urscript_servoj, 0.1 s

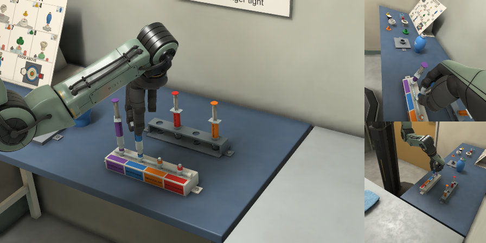R joints 49 12 96 29 -106 -62, 436 -264 136, -22 5 -98, 89 42 -17, 9, tips 20 41 148, 31 68 150, 8 71 150, -13 48 76. Torso joints 779. Base. Camera -734 -680 903, 82 21 -52, 22 -97 -5
servoj([0.8496, 0.2170, 1.6834, 0.5077, -1.8437, -1.0844])
rq_move(236)
set_thumb([0.020, 0.041, 0.148])
set_index([0.031, 0.068, 0.150])
set_middle([0.008, 0.071, 0.150])
set_ring([-0.013, 0.048, 0.076])
set_torso([0.779])
set_base([0.000, 0.000, 0.0000])

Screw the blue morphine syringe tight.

servoj([0.8580, 0.1680, 1.7491, 0.4824, -1.7674, -0.9031])
rq_move(255)
set_thumb([0.021, 0.057, 0.144])
set_index([0.029, 0.060, 0.147])
set_middle([0.008, 0.062, 0.146])
set_ring([-0.013, 0.048, 0.073])
